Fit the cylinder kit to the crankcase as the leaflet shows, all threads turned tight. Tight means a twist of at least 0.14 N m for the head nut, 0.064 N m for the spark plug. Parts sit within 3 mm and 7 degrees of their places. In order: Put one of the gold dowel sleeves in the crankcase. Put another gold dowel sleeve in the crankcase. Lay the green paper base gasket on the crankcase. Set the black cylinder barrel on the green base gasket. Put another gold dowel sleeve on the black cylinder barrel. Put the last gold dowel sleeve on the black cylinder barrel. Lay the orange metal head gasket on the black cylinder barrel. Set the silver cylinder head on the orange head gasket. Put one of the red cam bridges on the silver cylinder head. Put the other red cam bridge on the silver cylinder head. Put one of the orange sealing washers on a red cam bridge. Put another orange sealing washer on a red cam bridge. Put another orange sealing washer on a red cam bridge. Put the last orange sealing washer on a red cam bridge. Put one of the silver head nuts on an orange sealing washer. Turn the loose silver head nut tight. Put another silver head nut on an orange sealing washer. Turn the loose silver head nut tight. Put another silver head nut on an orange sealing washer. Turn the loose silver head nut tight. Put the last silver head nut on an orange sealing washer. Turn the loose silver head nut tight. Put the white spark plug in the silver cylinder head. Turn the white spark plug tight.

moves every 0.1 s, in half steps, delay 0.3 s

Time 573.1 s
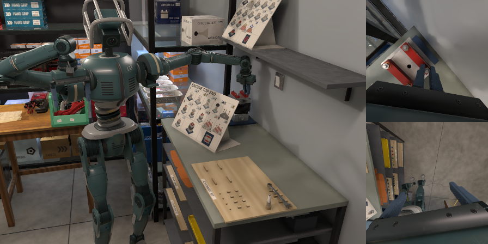C523 R399611541500600501418500443110e331585553 L604664742520596518567500426013e518604735

L502498500500580498500
L502498502500580496500
L502496502500580496500
L502496502502580496500
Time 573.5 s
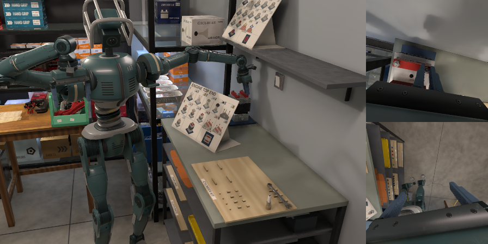C523 R399611542500600501418500443110e331585553 L604664742527596503514499401012e515605738

L502496502502578496500
L502496502500556498500
L502496504500524498510
L502496504500504498509
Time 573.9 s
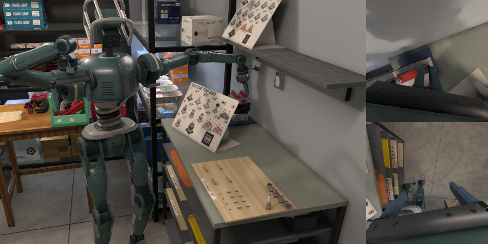C523 R400611542500600500418500443110e331585553 L604664741524596487455499411013e518608735

hold
hold
hold
L500500500500470500500
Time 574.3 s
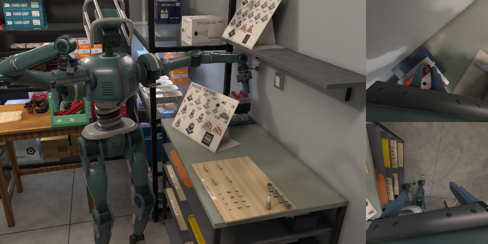C523 R400611542500600500418500443110e332585553 L604664742522596483440499420022e519609734

L500500502500428502500
L500500504500404502500
L500502502500396502500
L500502502500392502500
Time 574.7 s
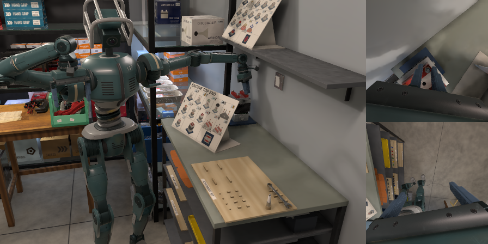C523 R400611542500600500418500443110e331585553 L604664742524596487454499411022e517607737

L500502502500388502500e513500489
L500502502500386502500
L500500500500386502500
L498502500500386502500
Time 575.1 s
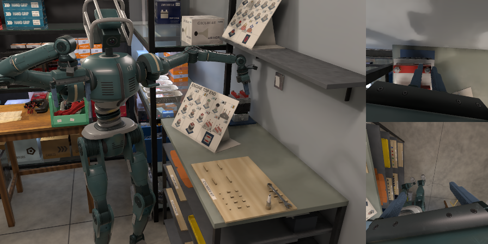C523 R399611542500600500418500443110e331585553 L604664743526596508529500404022e516604737

L498502500500388500500
L498502500500408500488
L498502500500452502500
hold
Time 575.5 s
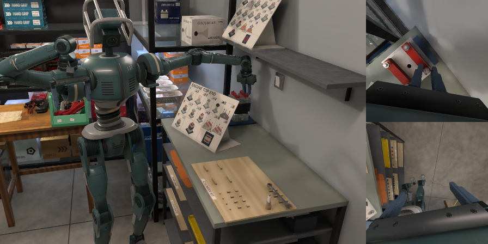C523 R399611542500600500418500443110e331585553 L604664743512596525591500458022e524609728

hold
L502502500500516498500
L504500500500546498500
L504500500500572498500
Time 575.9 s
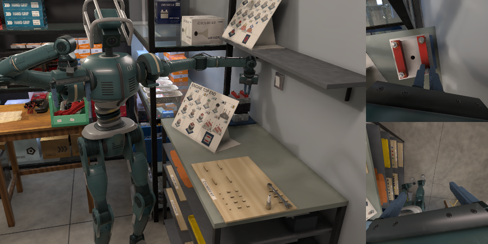C523 R399611542500600500418500443110e331585553 L604664743503596527599500488013e527612724

L504500500500580498500
L504500500500582498500
L502500500500580498500
L502500500500580498500
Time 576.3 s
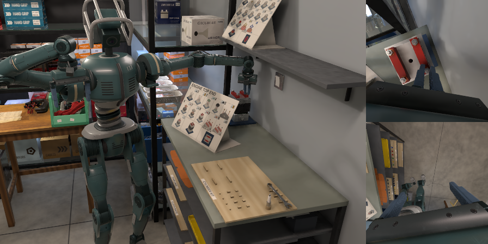C523 R399611542500600501418500443110e331585553 L604664743513596524588500453013e521606731

L502500500500580498500
L502498500500580498500
L502498500500580498500
L502498500500580498500
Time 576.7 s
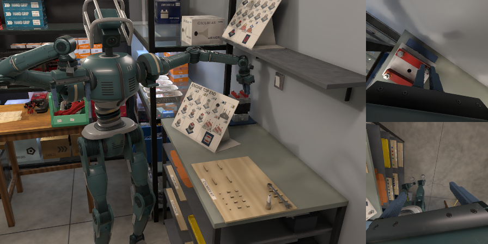C523 R399611542500600501418500443110e331585553 L604664742524596512546499411013e516603737

L502498502502580498500
L502498502502582496500
L502498502500580496500
L502498502500564496500
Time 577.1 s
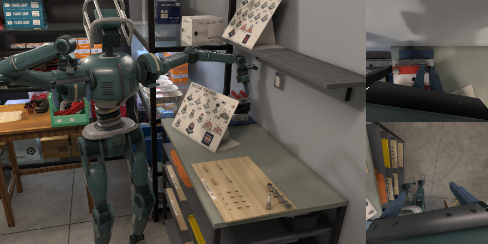C523 R399611542500600501418500443110e331585553 L604664742526596496489499401013e516606737

L502498502500534498500
hold
L502498504
hold
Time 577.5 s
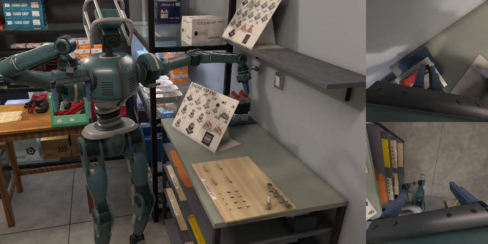C523 R399611541500600500418500443110e331585553 L604664741521596482441498419012e520609734

hold
hold
L502496504502498498509
hold
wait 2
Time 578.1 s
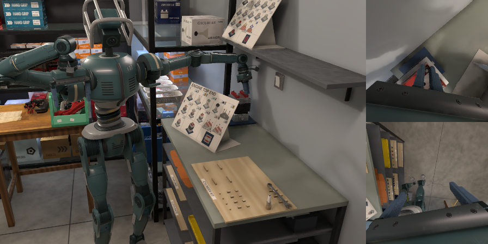C523 R399611542500600500418500443110e331585553 L604664741521596482439499421013e519609734

L500500500500480502500
L502502502500440502500
L502502504500410502500
L500502502500398502500
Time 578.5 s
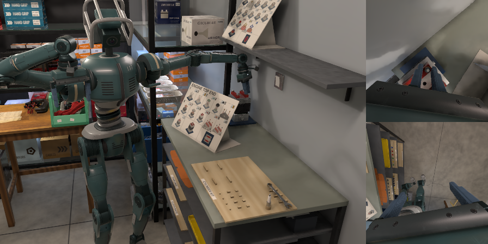C523 R400611542500600500418500443110e331585553 L604664742522596483441500419021e519608735

L500500502500392502500
L500502502500390502500
L498502502500388502500
L498502500500386502500
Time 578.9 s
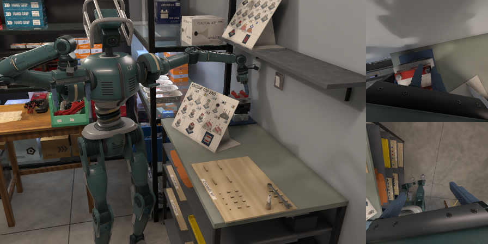C523 R399611542500600500418500443110e331585553 L604664742527596501503500400021e515604737

L498500502500386500500
L498502500500388500500
L498502500500398502488
L498504500500438502500
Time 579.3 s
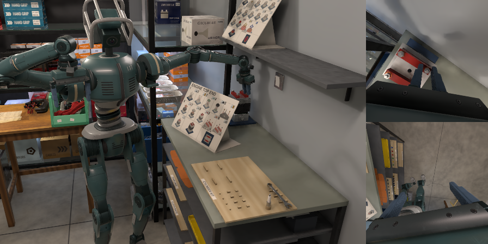C523 R399611542500600500418500443110e331585553 L604664743518596521576500435021e521605732

L498502500500478500500
hold
L502502500500508500500
L504502500500538500500
